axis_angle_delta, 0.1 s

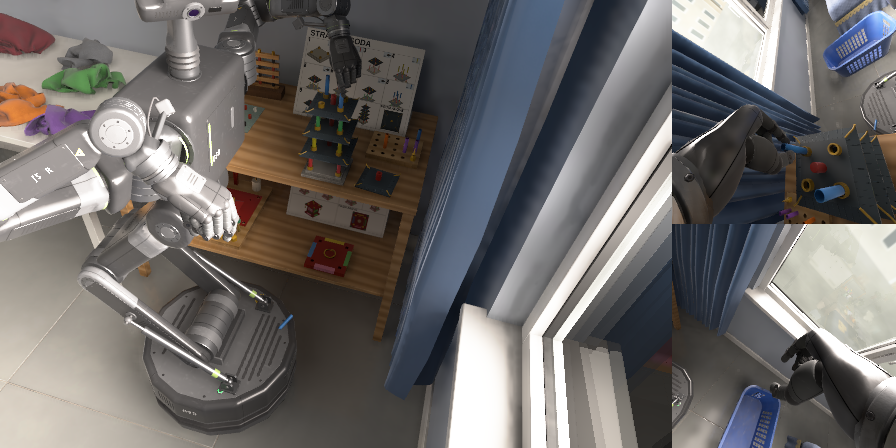R 206 -336 1161, 1 0 -100, 100 8 1, 23, tips 15 20 125, 15 73 125, 7 44 74, -10 40 66, -22 39 59. L 271 364 1063, 17 5 -98, -42 91 -3, 3, tips 15 -34 125, 16 -59 126, 7 -45 65, -10 -41 58, -21 -41 53. Base. Camera 500 -852 1757, -12 70 -70, 97 24 8

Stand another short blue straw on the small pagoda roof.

right position: 0.0 0.0 0.0; rotation: 0.99 0.16 0.01 0.1; thumb: 0.0 0.0 0.0; index: 0.0 0.0 0.0; middle: 0.0 0.0 0.0; ring: 0.0 0.0 0.0; little: 0.0 0.0 0.0
left position: 0.0 0.1 1.3; rotation: 0.62 -0.21 -0.76 0.1; gripper: 0.6; thumb: 0.0 0.3 0.0; index: 0.0 -0.3 0.0; middle: 0.0 0.1 0.0; ring: 0.0 0.0 0.0; little: 0.0 0.1 0.1
base: 0.0 0.0 0.0
